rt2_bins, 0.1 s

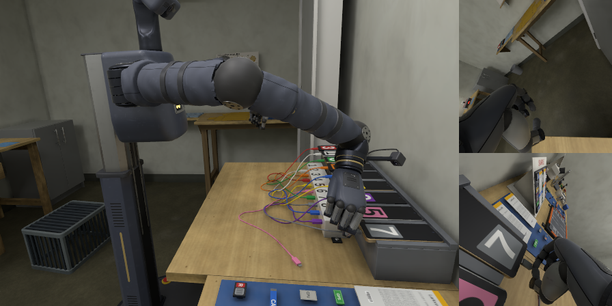R 561 -376 78, -22 2 -97, -11 -99 0, 0, tips 16 39 108, 19 51 109, 7 45 63, -10 43 56, -22 41 51. L 387 414 149, -18 -6 -98, 35 -94 0, 6, tips 18 -32 106, 18 -62 108, 6 -44 74, -10 -40 66, -22 -39 60. Base. Camera 388 -951 432, -11 96 -28, 99 10 -5

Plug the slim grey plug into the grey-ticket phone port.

0 130 128 128 128 128 128 255 128 128 128 128 128 128 128 128 128 128 128 128 128 128 128 128 128 128 128 128 128 239 128 128 128 128 128 128 128 128 128 128 128 128 128 128 128 128 128 128
